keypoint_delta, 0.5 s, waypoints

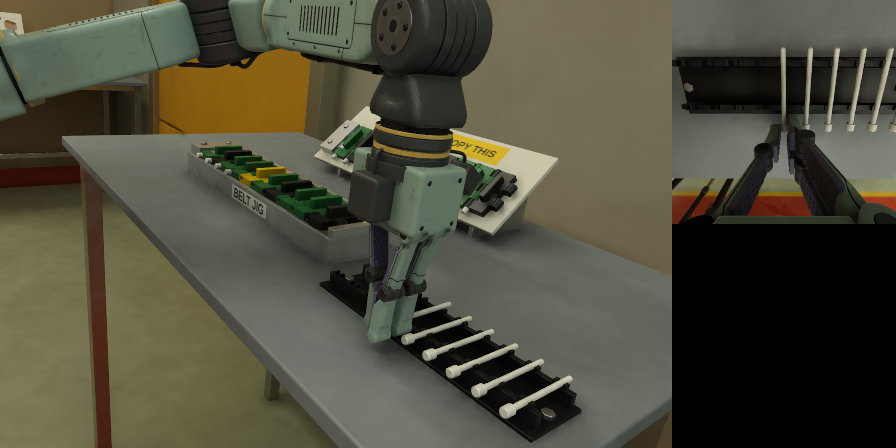R 70 236 429, 0 100 0, 59 0 -81, 7. Base. Camera 269, 4 34 94, 99 -11 0

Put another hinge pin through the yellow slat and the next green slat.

R442468521504501495495501506 B500500500
